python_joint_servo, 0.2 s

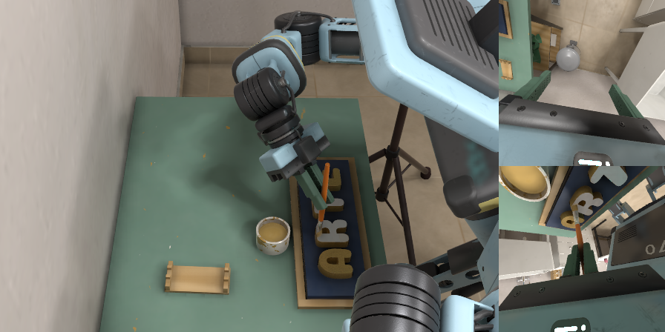R joints 109 26 -67 109 -61 81 128, 367 12 133, -51 51 -70, -71 -70 1, 9. L joints 35 123 19 94 125 -105 14, 395 477 330, 0 0 -100, 0 100 0, 110. Torso joints 299. Base. Camera 525 749 1016, -3 -68 -73, -100 2 2
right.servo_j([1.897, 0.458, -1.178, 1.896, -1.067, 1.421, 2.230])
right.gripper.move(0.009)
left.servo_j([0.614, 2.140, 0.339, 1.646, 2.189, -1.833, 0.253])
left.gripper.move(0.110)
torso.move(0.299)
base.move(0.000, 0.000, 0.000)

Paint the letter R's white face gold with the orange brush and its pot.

right.servo_j([1.892, 0.480, -1.172, 1.912, -1.066, 1.422, 2.222])
right.gripper.move(0.000)
left.servo_j([0.614, 2.141, 0.339, 1.646, 2.190, -1.833, 0.254])
